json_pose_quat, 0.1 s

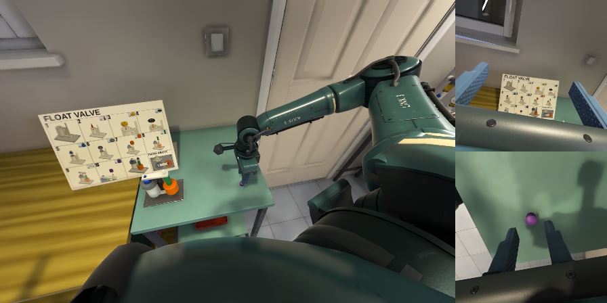R 368 -262 58, 0 0 -100, 95 -32 0, 35. L 285 355 565, 92 -39 -7, -39 -92 -1, 110. Base. Head -30 45. Camera 99 -41 532, 61 -35 -71, -50 -86 0
{"right": {"position": [0.368, -0.262, 0.058], "rotation": [0.000, -0.813, -0.583, -0.001], "gripper": 0.035}, "left": {"position": [0.285, 0.355, 0.565], "rotation": [0.133, 0.717, -0.147, 0.669], "gripper": 0.110}, "base": [0.000, 0.000, 0.000], "head": [-0.528, 0.793]}

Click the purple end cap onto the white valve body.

{"right": {"position": [0.368, -0.262, 0.038]}, "head": [-0.526, 0.791]}
